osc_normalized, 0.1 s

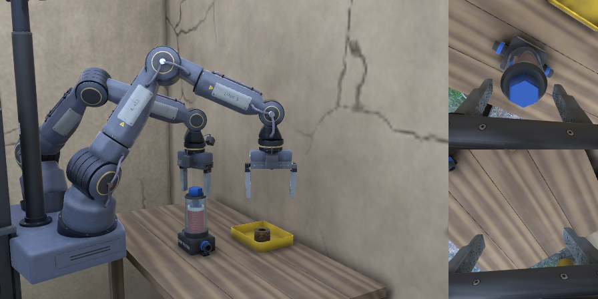R 452 -470 236, 0 0 -100, 75 -66 0, 110. L 412 -182 198, 0 1 -100, 19 -98 -1, 83. Base. Camera -491 -1358 589, 65 74 -18, 75 -66 -1

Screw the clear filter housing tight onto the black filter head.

[0.000, 0.000, 0.000, 0.000, 0.000, 0.000, -1.00, 0.000, 0.008, 0.083, -0.003, -0.005, 0.079, -1.00, 0.000, 0.000, 0.000]
